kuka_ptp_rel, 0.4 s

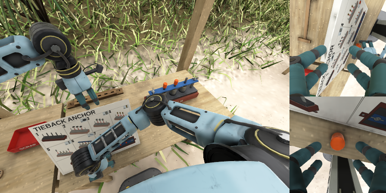R joints 64 -13 -109 85 -115 77 -1, 258 141 43, 1 0 -100, 27 -96 1, 56, tips 19 -35 131, 19 38 131, -19 37 131, -19 -37 131. L joints 103 32 -87 102 -77 97 -93, 439 82 349, 0 0 -100, -96 -28 0, 37, tips 18 26 131, 19 -27 131, -19 -26 131, -19 26 131. Torso joints 781. Base. Camera 126 -27 676, 59 -23 -77, -36 -93 0

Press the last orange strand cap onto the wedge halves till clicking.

R: PTP_REL {A1 -0.88, A2 -0.48, A3 -0.86, A4 -1.55, A5 -0.45, A6 -1.02, A7 -0.41}
R: GRIP(18.9)
R: SET_thumb({thumb_x 0.0, thumb_y 17.4, thumb_z 0.0})
R: SET_index({index_x 0.0, index_y -15.7, index_z 0.1})
R: SET_middle({middle_x 0.0, middle_y -15.2, middle_z 0.1})
R: SET_ring({ring_x 0.0, ring_y 15.3, ring_z 0.1})
L: GRIP(36.9)
